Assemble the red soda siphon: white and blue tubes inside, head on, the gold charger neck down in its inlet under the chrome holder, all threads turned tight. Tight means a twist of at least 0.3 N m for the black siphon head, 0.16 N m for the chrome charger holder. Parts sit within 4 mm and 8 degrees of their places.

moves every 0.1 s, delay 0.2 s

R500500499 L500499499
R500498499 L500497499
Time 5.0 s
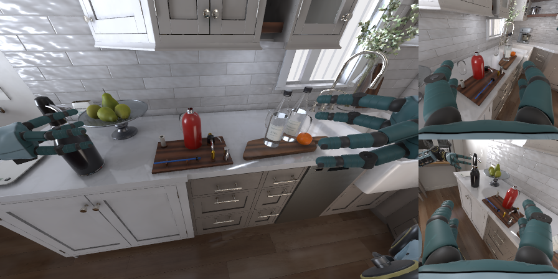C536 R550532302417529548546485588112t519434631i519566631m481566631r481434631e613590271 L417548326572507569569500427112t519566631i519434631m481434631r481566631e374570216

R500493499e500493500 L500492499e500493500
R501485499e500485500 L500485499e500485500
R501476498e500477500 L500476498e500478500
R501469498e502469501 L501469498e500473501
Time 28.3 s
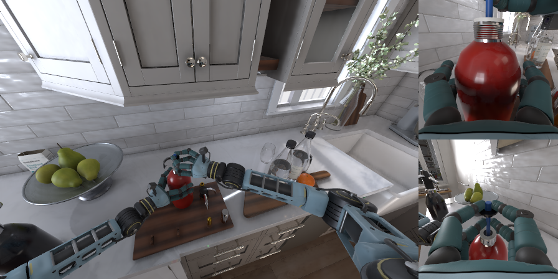C536 R470593345406499535535499594006t519489630i519511630m481509630r481491630e591591294 L469623346565500576576500435112t519566631i519434631m481434631r481566631e393593246

hold
hold
R500499499
Rt500513495m500501499r500498499
Rm500503500r500497500
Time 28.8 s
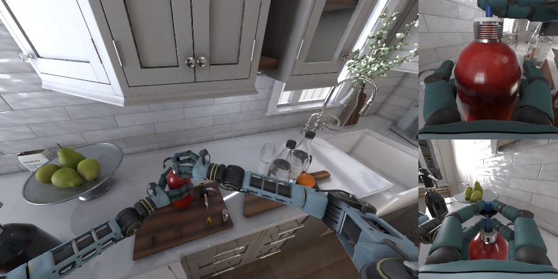C536 R470594345406499535535499594006t519489630i519511630m481509630r481491630e591592294 L469623346565500576576500435112t519566631i519434631m481434631r481566631e393593246

Rm500508503r500492503
Rm500508502r500492502
Rm500508502r500492502
Rm500507501r500493501
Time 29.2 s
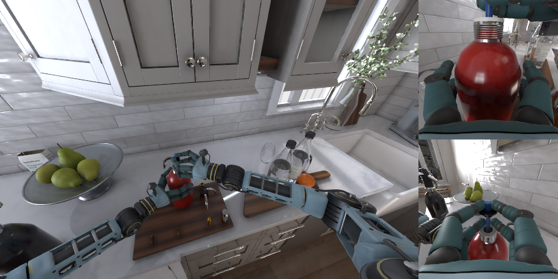C536 R470594345406499535535499594006t519489631i519511630m481513631r481487631e591592294 L469623346565500576576500435112t519566631i519434631m481434631r481566631e393593246

Rm500507501r500493501
Rm500506500r500494500
hold
hold
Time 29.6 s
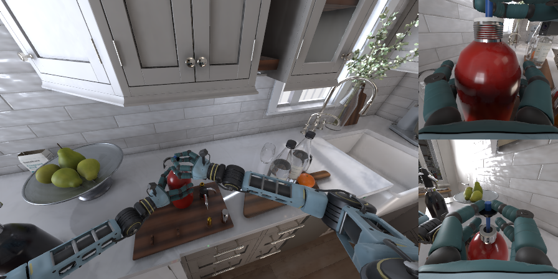C536 R470594345406499535535499594006t519489631i519511630m481522633r481478633e591592294 L469623346565500576576500435112t519566631i519434631m481434631r481566631e393593246

hold
Rm500503499r500497499
Rm500509501r500491501
hold
Rm500509500r500491500
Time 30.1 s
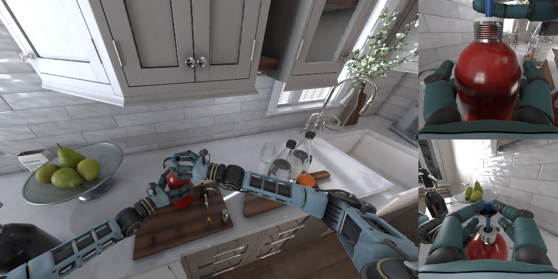C536 R470594345406499535535499594006t519489631i519511630m481527632r481473632e591592294 L469623346565500576576500435112t519566631i519434631m481434631r481566631e393593246

Rm500507500r500493500
Rm500507499r500493499
Rm500507499r500493499
hold
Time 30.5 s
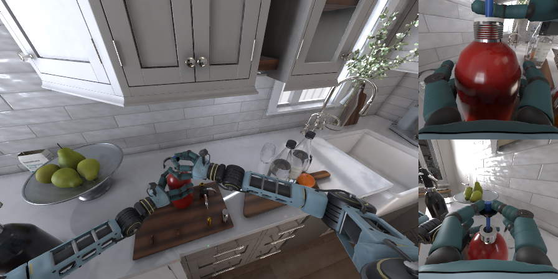C536 R470594345406499535535499594006t519489631i519511630m481537633r481463633e591592294 L469623346565500576576500435112t519566631i519434631m481434631r481566631e393593246

hold
hold
R500506498
R500512498
R500519498
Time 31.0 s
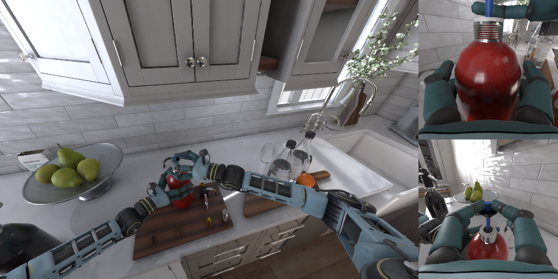C536 R470594345406499535535499594006t519489631i519511630m481543632r481457632e591592294 L469623346565500576576500435112t519566631i519434631m481434631r481566631e393593246

R500521498
R500520499
R501516499
R501513499
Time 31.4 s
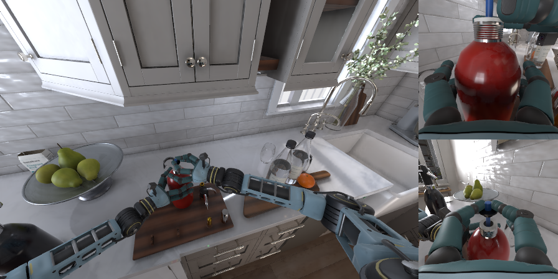C536 R470599345406499535535499594006t519489631i519511630m481543632r481457632e591593293 L469623346565500576576500435112t519566631i519434631m481434631r481566631e393593246

R500511499
hold
hold
hold
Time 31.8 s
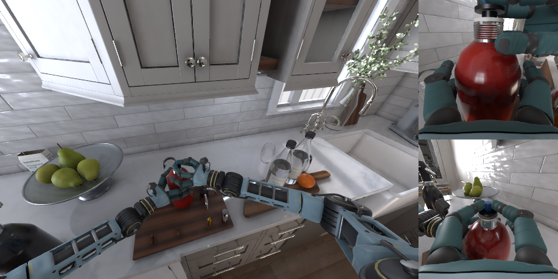C536 R470604345406499535535499594006t519489631i519511630m481543632r481457632e590595292 L469623346565500576576500435112t519566631i519434631m481434631r481566631e393593246

hold
hold
R501500498t500507498i500489495m500503500r500497500 Lt500495500i500505500m500505500r500495500
Rt500499500i500499500m500499500r500499500
Rt500498500i500502500m500502500r500498500 Lt500496500i500505500m500505500
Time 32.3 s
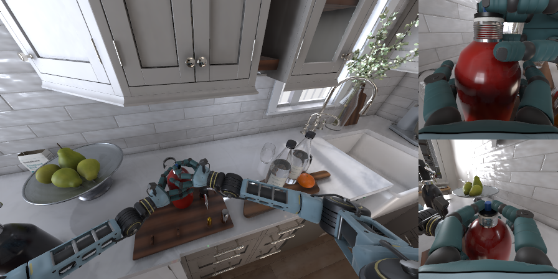C536 R470605345406499535535499594006t519489631i519511630m481543632r481457632e590595292 L469623346565500576576500435112t519566631i519434631m481434631r481566631e393593246

Rt500496499i500504500m500504500r500497500 Lt500496500i500504500m500504500r500496500
Rt500484499i500517500m500511500r500490500 Lt500496500i500504500m500505500r500496500
Rt500466499i500534500m500520499r500480499 Lt500496500i500504500m500499500r500496500
Rt500472500i500529500 Lt500496500i500504500m500499500r500496500
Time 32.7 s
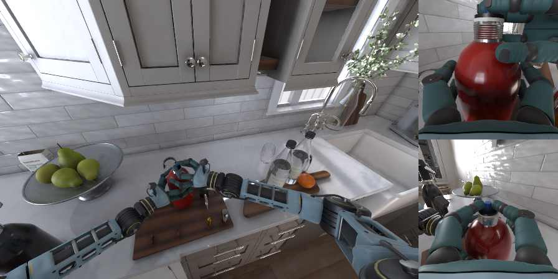C536 R470605345406499535535499594011t519486631i519513630m481545632r481455632e590595292 L469623346565500576576500435104t519560631i519440631m481440631r481561631e393593246

Ri500519500m500508499r500491499 Lt500496500i500504500r500501500
Rm500499499r500501499 Lt500496500i500499500
R500499499m500494499r500506499 Lt500499500
Rm500492500r500508500 Lt500491501i500517502m500517503r500482502
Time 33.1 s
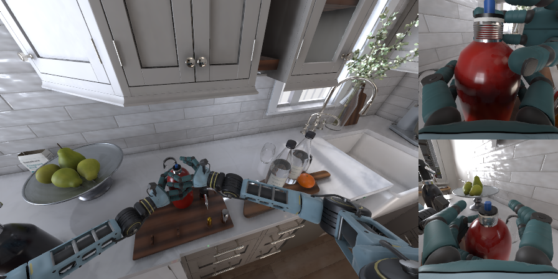C536 R470605345406499535535499594072t519455631i519543631m481562632r481437632e590595292 L469623346565500576576500435094t519555631i519444631m481439631r481558631e393593246

Rm500491500r500509500 Lt500479501i500535500m500536502r500464501
Rm500491500r500509500 Lt500470499i500548495m500549498r500452496
Rm500492500r500509500 Lt500470499
Rr500506500 Lr500456497
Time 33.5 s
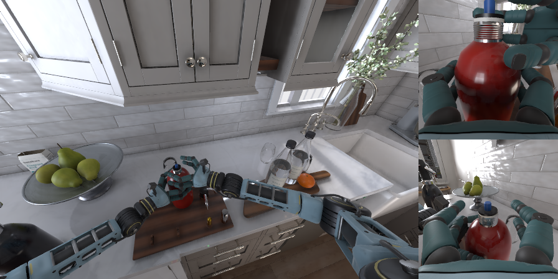C536 R470605345406499535535499594076t519454631i519546631m481554631r481445631e590595292 L469623346565500576576500435090t519552631i519446632m481443632r481555632e393593246

Lt500472499
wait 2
R505498497
R513495494
R524493491495500500500
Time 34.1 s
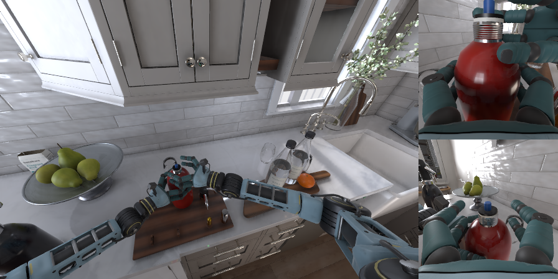C536 R470605345406499535535499594076t519454631i519546631m481547631r481453631e590595292 L469623346565500576576500435088t519551631i519446632m481443632r481554632e393593246

R535492489485500498500
R537495492472501496500
R532501497458503493500
R526507503448507491500e517441517
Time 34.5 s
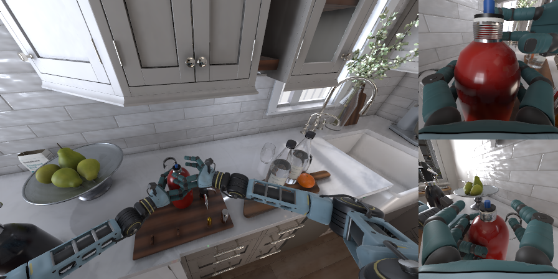C536 R476603343406502535535504594076t519454631i519546631m481547631r481454631e596592290 L469623346565500576576500435088t519551631i519446632m481443632r481554632e393593246

R522512507442512489500e509449516
R520514507440516487500e502464513
R518514506440520487500e496477512
R517515506441524486500
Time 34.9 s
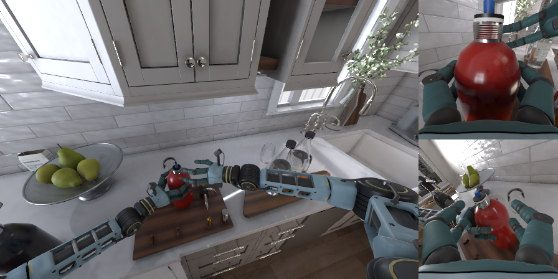C536 R485606344409526533542545579076t519454631i519546631m481547631r481454631e603575294 L469623346565500576576500435088t519551631i519446632m481443632r481554632e393593246

R516515507444529485500
R515516507447533483500
R514516507450537482500
R513517507453541480500
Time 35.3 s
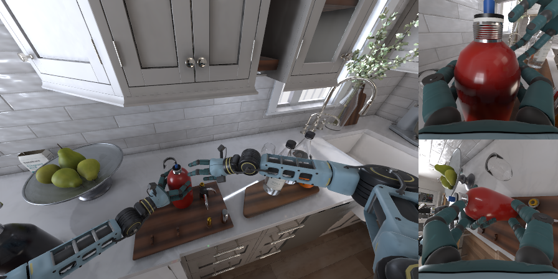C536 R491612346423558526563573525076t519454631i519546631m481547631r481454631e601569298 L469623346565500576576500435088t519551631i519446632m481443632r481554632e393593246

R512518507457545479500
R509520506461547477500e459491526
R505523505465550475500
R500529504470550474500
